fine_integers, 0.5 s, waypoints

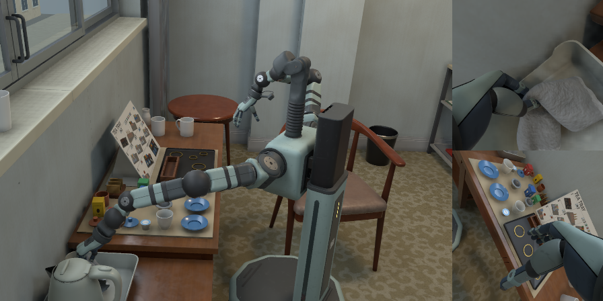R 334 -158 924, -11 -14 -98, 64 75 -18, 81, tips 13 -10 103, 18 89 104, 3 90 105, -11 90 102. L 453 712 661, -1 0 -100, -70 -71 1, 0, tips 15 -34 104, 19 -46 107, 3 -41 106, -10 -37 102. Base. Camera -537 1570 1678, 45 -79 -42, -86 -51 4
33403,-15846,92422,-10604,-28839,2586,8060,1252,-1036,10329,1775,8899,10427,330,8963,10528,-1055,8990,10218,45319,71206,66148,29029,-11949,-218,0,1531,-3385,10442,1888,-4565,10654,274,-4085,10572,-1030,-3750,10238,0,0,0

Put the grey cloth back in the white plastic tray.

33376,-15870,92427,-10600,-28832,2579,8060,1251,-1032,10330,1776,8896,10428,329,8961,10529,-1056,8988,10219,45688,71651,60246,29124,-11980,-164,0,1933,-7353,7741,1436,-1652,9025,488,-2799,9756,-1034,-3837,10244,0,1,0
